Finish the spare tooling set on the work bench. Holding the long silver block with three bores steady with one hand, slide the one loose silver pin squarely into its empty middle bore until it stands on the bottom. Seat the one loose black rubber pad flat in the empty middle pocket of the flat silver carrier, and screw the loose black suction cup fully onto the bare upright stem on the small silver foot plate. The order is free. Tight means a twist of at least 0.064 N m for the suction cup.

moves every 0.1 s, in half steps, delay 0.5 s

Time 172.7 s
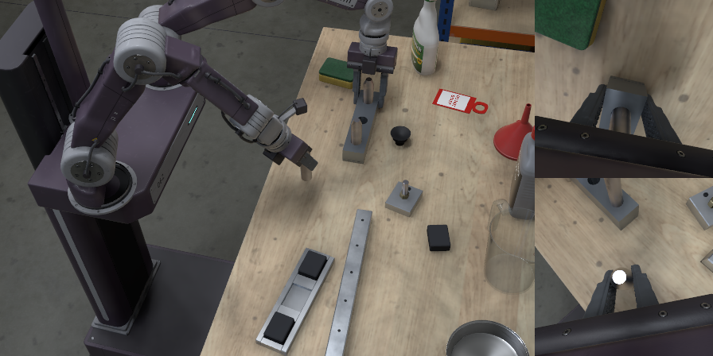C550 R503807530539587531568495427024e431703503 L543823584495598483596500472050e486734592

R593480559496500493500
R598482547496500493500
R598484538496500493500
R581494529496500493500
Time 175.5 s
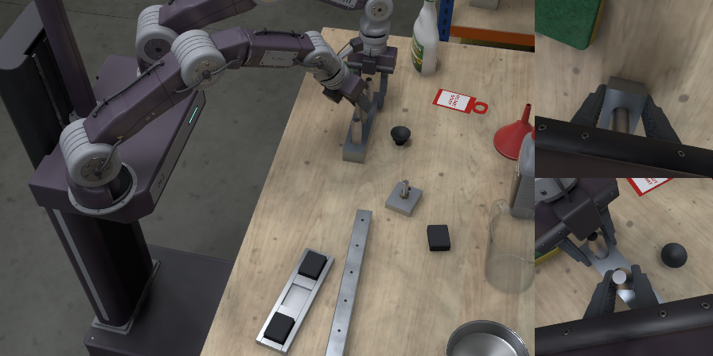C550 R538808566542586528569490428024e452729523 L543823584495598483596500472050e486734592

R501504493511500508500
R502506495509500504500
R500510496504500503500
R498512496
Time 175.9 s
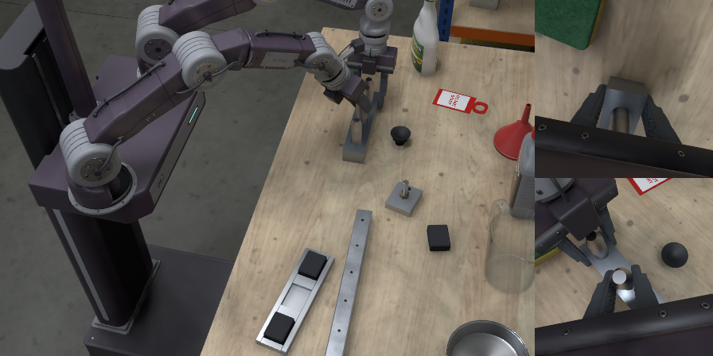C550 R538808566541587529569492428024e453731523 L543823584495598483596500472050e486734592

R496514497
R498512496
R499508498
R499504498
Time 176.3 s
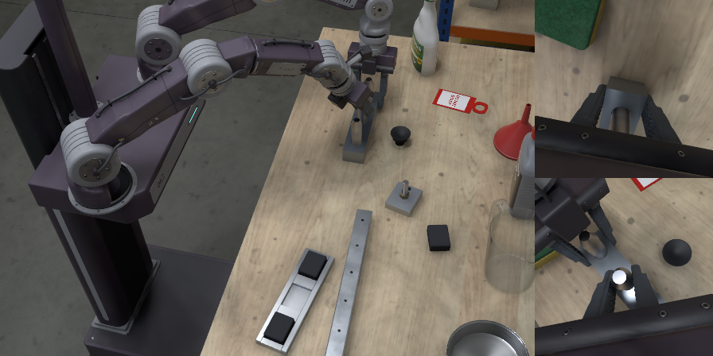C550 R539810565536587534569500428024e455733521 L543823584495598483596500472050e486734592

hold
hold
R498502496500500500521 L497498499500500500520
hold
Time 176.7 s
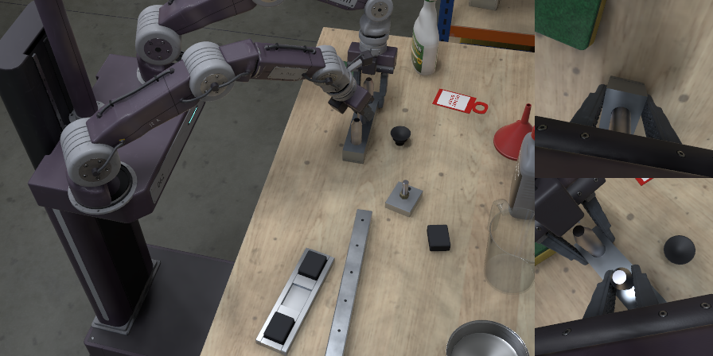C550 R539814565536587534569500428024e457736521 L543823584495598483596500472050e486734592

hold
R497502499
L497498499
hold
R495484498 L496484497
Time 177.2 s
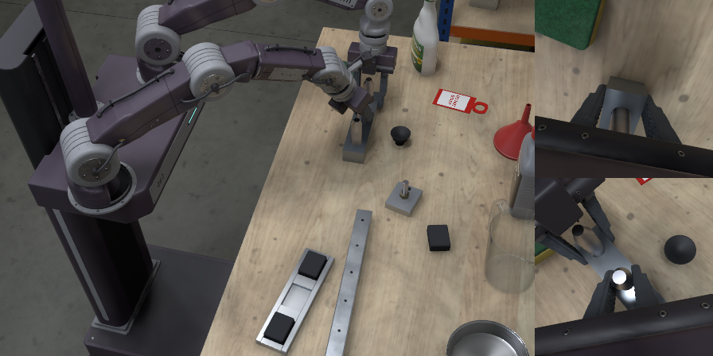C550 R539814565536587535569500428024e457736521 L543823584495598483596500472054e486734592

R496460497 L496462497
R495436496500502500500 L497438499
R493420490 L497422499
R480420472500506504500 L497414499
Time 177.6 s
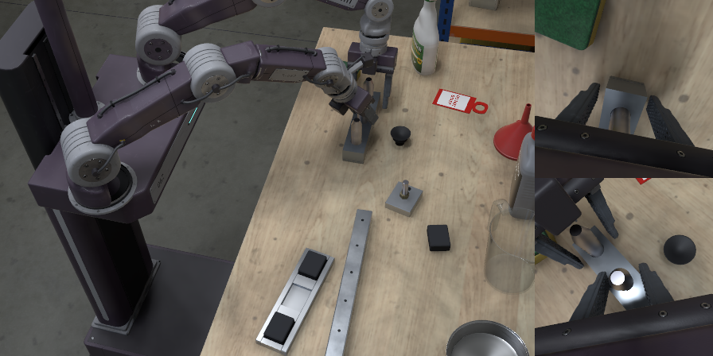C550 R539814565536587534569500428045e457736521 L543824584495598483596500472070e486734592

R466436445499512512500 L496412497
R452460424500518516500 L500414491500496500500
R444480408500522516500 L504416482500490500500
R440490401499524519500 L515432460496474497497
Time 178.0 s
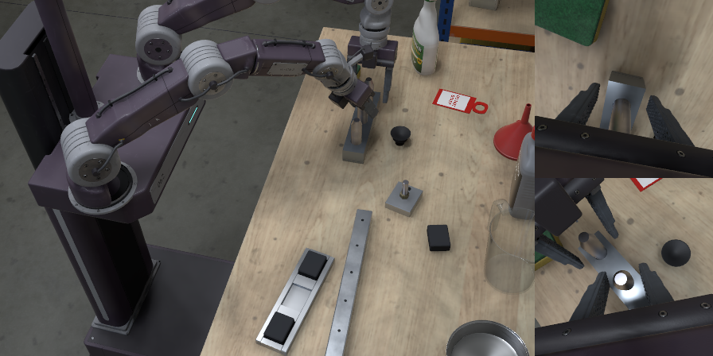C550 R539805565536587534569500427045e455731520 L543815584495598483596500472070e484730592

R439492399497524520500 L528460430492452498500
R439492399497526520500 L539494411487440498500
R438494397496526518500 L542526409485440497500
R438494397496526518500 L540550417485444497500
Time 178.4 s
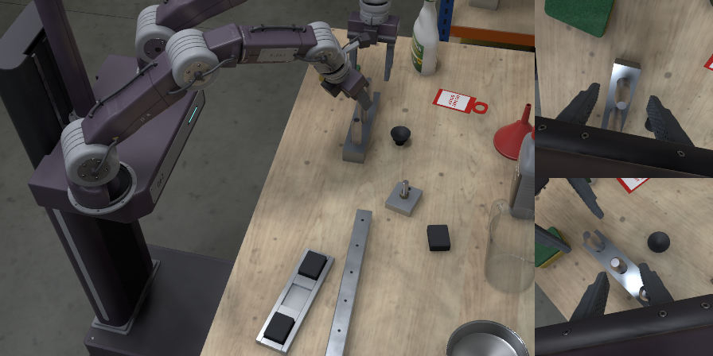C550 R533794555533589531563504422045e450722516 L543799583496598483596499473070e482727592

R436494398496526518500 L535566427485448497500
R437494400496526518500 L530572437486458496500
R439494403495524516500 L524568451489468497500
R447494413494522514500 L514560467492478498500
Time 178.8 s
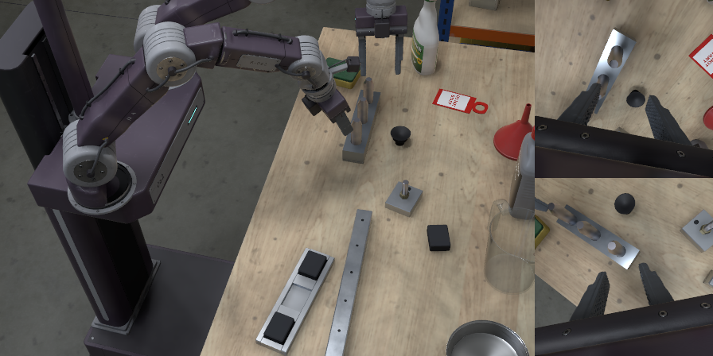C550 R520791532526593525544511411045e440709505 L550791569504597477600498508067e484730586

R457496432495518512500 L508554485
R472498456497512506500 L502540495499496498500
R487498480497506504500
R495498496 L498502501
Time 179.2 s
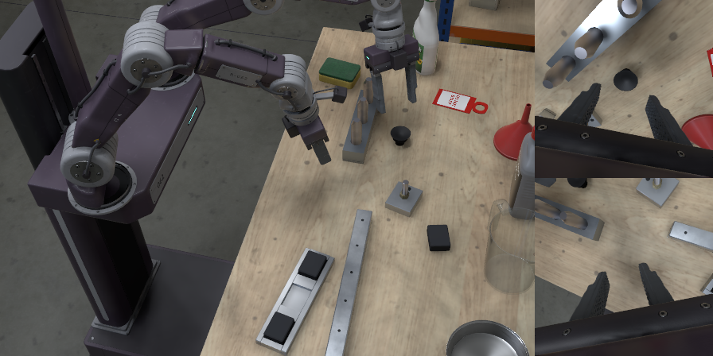C550 R508790511519596518526513404045e433704498 L558804555514595471591499541067e485733581

hold
hold
hold
L498518501
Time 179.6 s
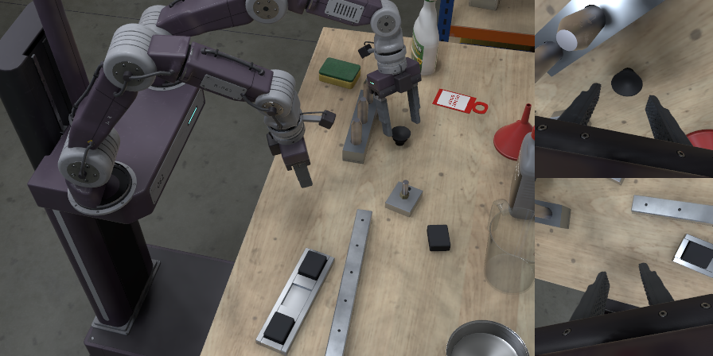C550 R501789498516598514514512402045e430702495 L559815551516594470588500548067e486736580

L498536501
L498542501
L498534501500500500472
L496520502
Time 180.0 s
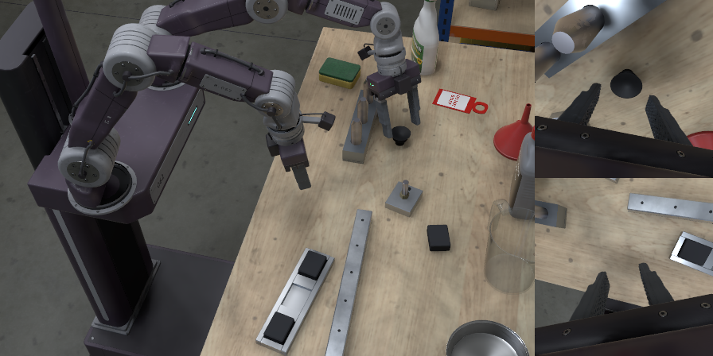C550 R501789498515598514514512402045e430702495 L559815551517594470588500548067e486736580

hold
hold
R500500500499502498540 L497492499
R522508502494508494540 L499474498
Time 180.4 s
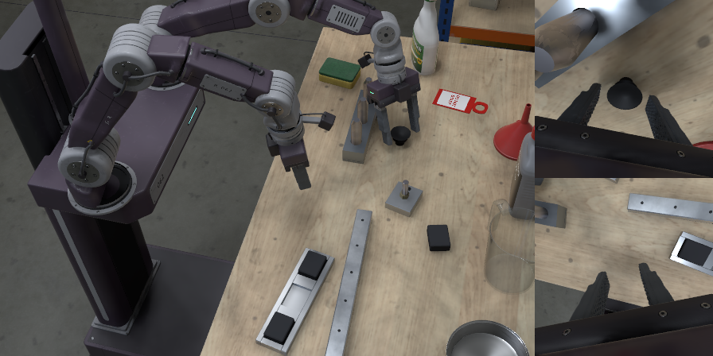C550 R501789498515598514514512402045e430702495 L560822552516594470588500548067e487739580

R547516507490518490540 L497452499
R572524511484528483538 L490432503
R588528516482536475500 L479420507
R598530518481540469500 L463414511
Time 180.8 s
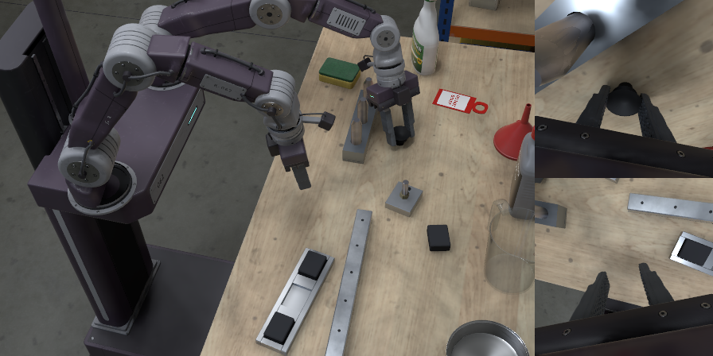C550 R501790498515598513513511402045e430702495 L559823552516594470588500548042e488739580

R601530519481540465500 L447414515
R601530519483538459500 L433420520
R602528520485536456500 L424430523
R601526519486534453500 L414450526
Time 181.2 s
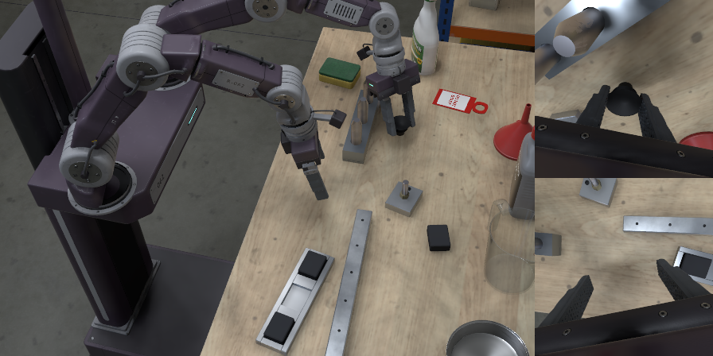C550 R515795501527596500495501400094e437706500 L558810552517594470588499548042e484732581

R595522517486532453500 L409472526
R578516515488524456500 L423488521
R556510511490516464500 L442496515
R531502506495508478500 L468500508
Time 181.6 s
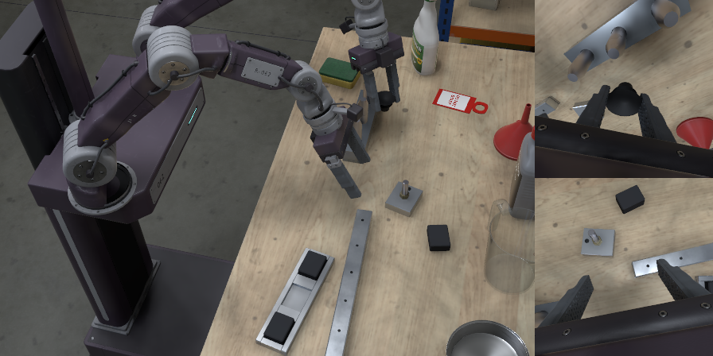C550 R534801504545587480470494405094e444713506 L548796556518594470587499548042e476718582

R512498501
hold
hold
R497522499
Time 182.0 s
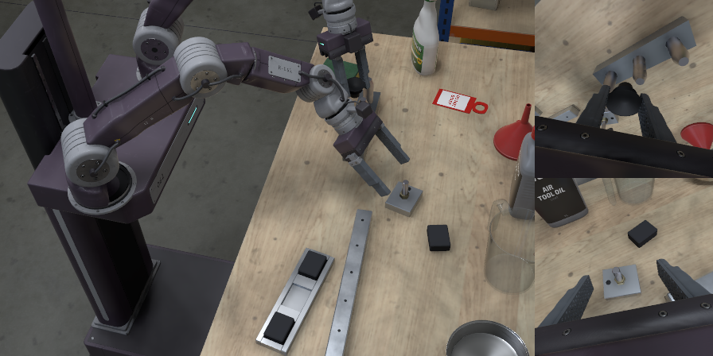C550 R553806508563567461449498414094e455731518 L530790561517594470588499548042e459703586

R497546499
R497564499
R499568498
R497558499
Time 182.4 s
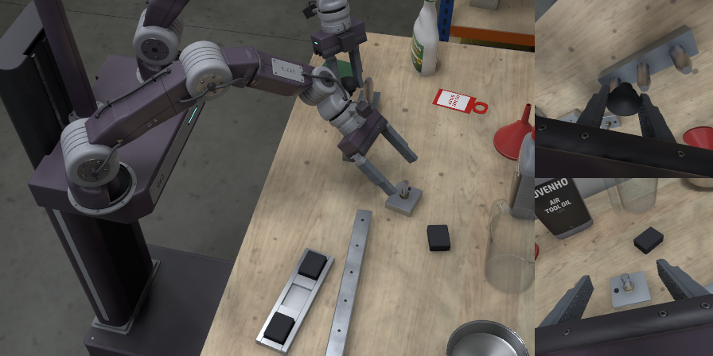C550 R555806508565564460448500415094e456732518 L529791561516594470588500548042e458703586

R497540499
R497520499
R497506499
hold
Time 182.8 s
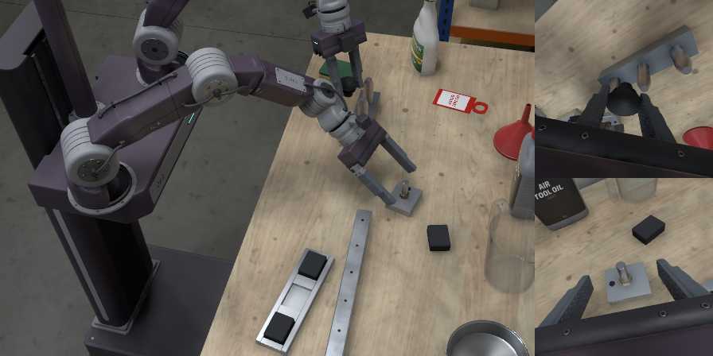C550 R555816508565564460448500415094e458737519 L529791561516594470588500548042e458703586

R497498499500500500463
hold
hold
hold
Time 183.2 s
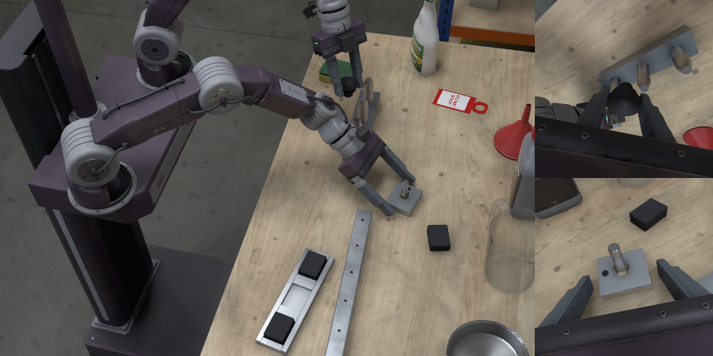C550 R555824508565564460448500415094e460744520 L529791561516594470588500548042e458703586

hold
hold
R496494500500498500500 L495498496
R490482503500496500500 L497494481
R480468506500492500500 L496488463
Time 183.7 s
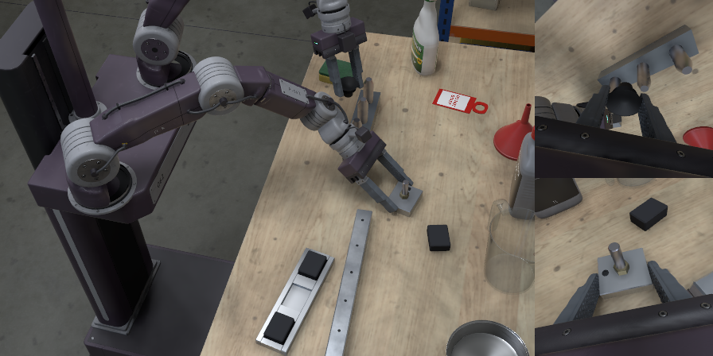C550 R555824508565564460448500415070e460744520 L529791561516594470588500548042e458703586

R459472520501482502500 L495486448
R434484533502472504500 L496486438
R420494541501466502500 L497490431
R415500541501464502500 L497496427
R421506540500466500500 L498510424
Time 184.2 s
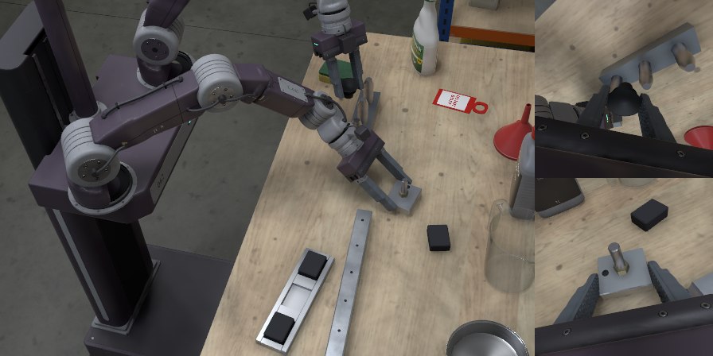C550 R553821509566564462451500413070e459739519 L529790558516594471588500548042e458703584

R430510535499470498500 L499524426497500499500
R452518526499478498500 L498532433
R474522514501488497500 L497538440
R489514506 L498538449
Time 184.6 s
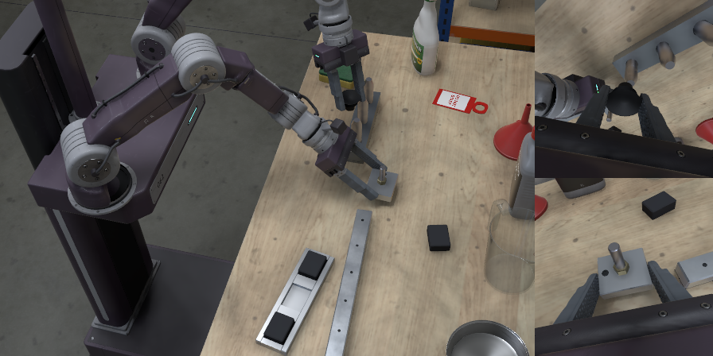C550 R540819516572565477469500405070e453728519 L529788546516594471588500548042e459704581

R495504503 L497538456
L496534468
L499526480
L497514490
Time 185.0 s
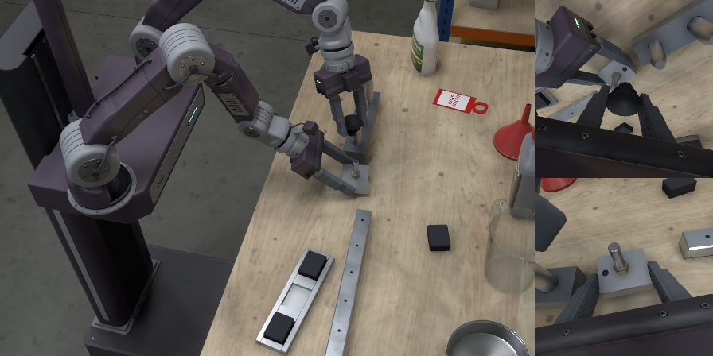C550 R528823523576565491489500401070e449722519 L529795529516594470588500548042e463708572

L498504496
hold
hold
hold
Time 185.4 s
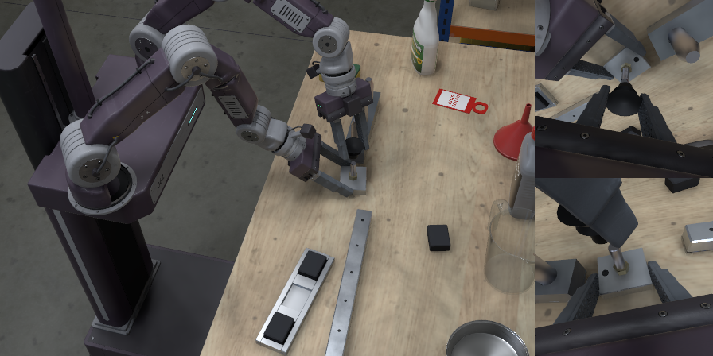C550 R527824523576564492489500401070e449723519 L529802522516594470588500548042e465712568

hold
hold
L496498502
hold
L498498501
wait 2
L496506500
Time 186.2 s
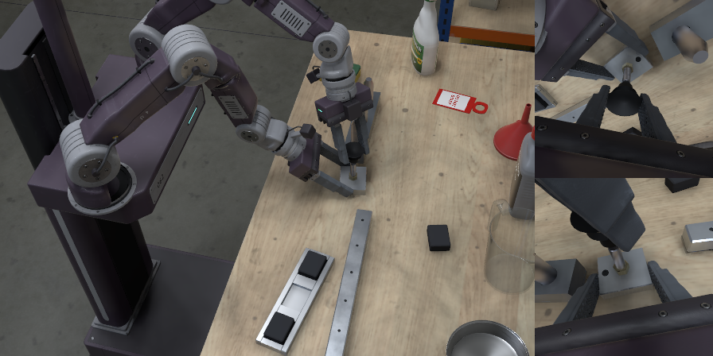C550 R527824523576564492489500401070e449723519 L529803522516594470588500548042e466712567

L496512500
L497512499
L497508499
L496504500
L496506500500504500500
L496506500500520500500
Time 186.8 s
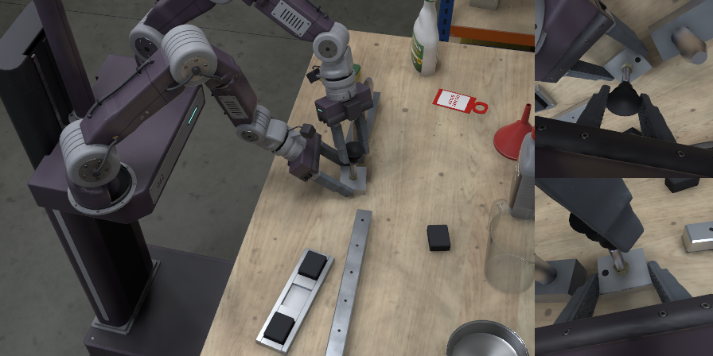C550 R527824523576564492489500401070e449723519 L529804522516594470588500548042e466713567

L495506498500538500500
L495506498502556499500
L493506499502566499500
L493506499500572500500
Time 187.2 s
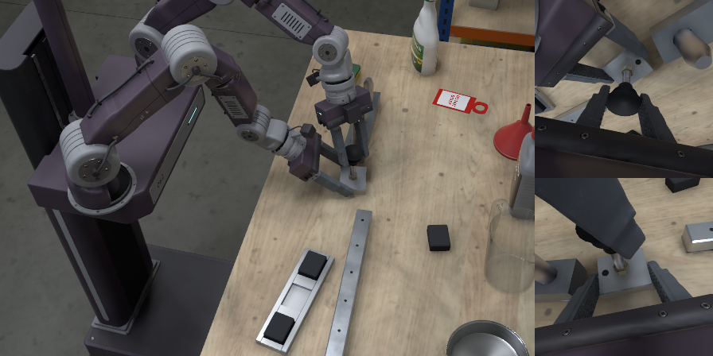C550 R527824523576564492489500401070e450723519 L529806522517594470588500548042e466713567

L493504499500568500500
L494504501500542500500
R499496498 L496504500500516500500
hold
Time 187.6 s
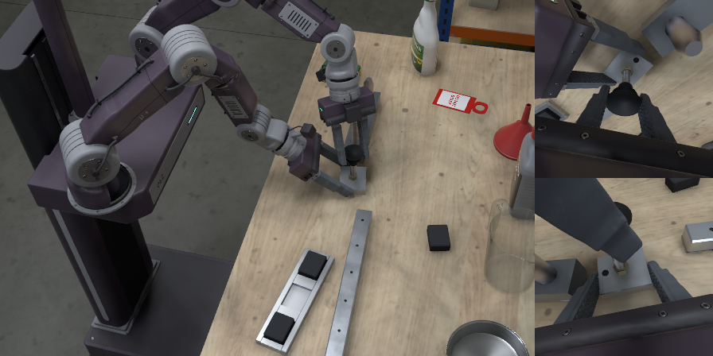C550 R527824523576565492489500401070e449723519 L529806522507594466598500519042e471717568

hold
L496506500502500499518
hold
hold
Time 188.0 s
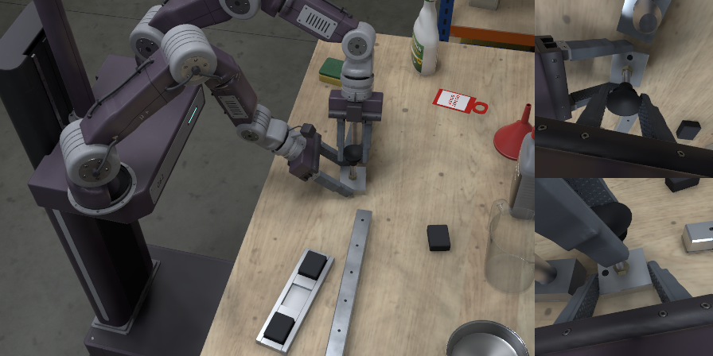C550 R527824523576565492489500401070e449723519 L528806522494594466598500482042e476723567

L497502499
hold
L498496501511500499500
L497496504523500497500
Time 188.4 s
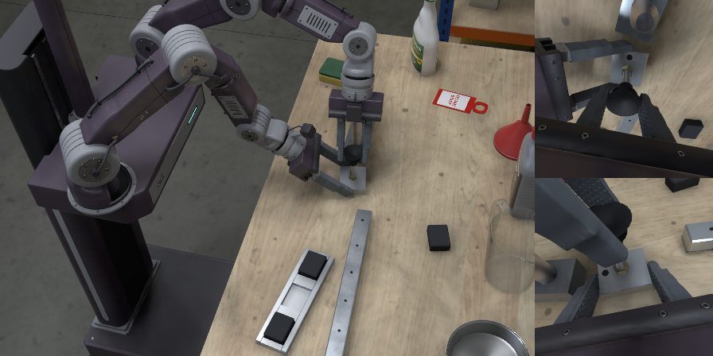C550 R527824523576565492489500401070e449723519 L528806522494594466598499481042e476723567

L497496504535498493500
L497496504541498492500
L499496503536494492500
L499498503526492493479
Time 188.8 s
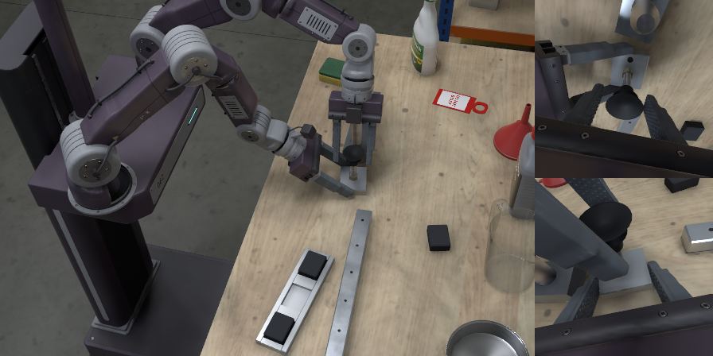C550 R528824523576564492489500401070e449723519 L528807522494594467598500481060e476724566

L499500503514494497500
hold
hold
hold
